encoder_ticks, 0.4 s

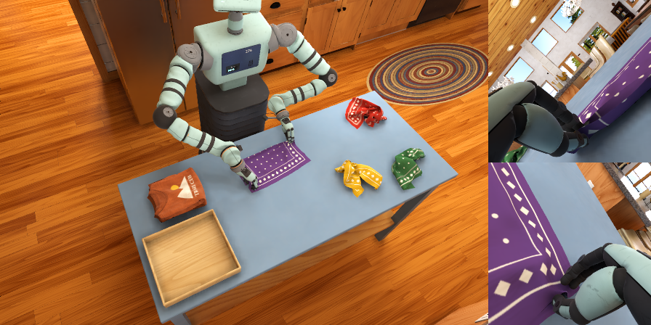R joints 75 56 -94 96 58 -36 60, 537 -155 852, 1 1 -100, 86 52 1, 18, tips 14 29 102, 17 56 104, 4 62 104. L joints 43 47 -88 127 3 -113 138, 406 127 865, 59 1 -81, -81 0 -59, 0, tips 13 -28 105, 18 -40 105, 7 -41 106. Torso joints 276. Base. Camera 1184 -519 2098, -50 26 -82, 42 91 3
2906,2684,984,3140,2712,1642,2730,18,14,29,102,17,56,104,4,62,104,2541,2578,1050,3492,2081,766,3616,0,13,-28,105,18,-40,105,7,-41,106,276,0,0,2048

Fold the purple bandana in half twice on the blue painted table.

2901,2690,984,3147,2703,1650,2720,21,13,23,104,17,56,104,4,58,104,2541,2578,1050,3492,2081,766,3616,0,15,-54,94,16,-27,98,4,-32,101,276,0,0,2048
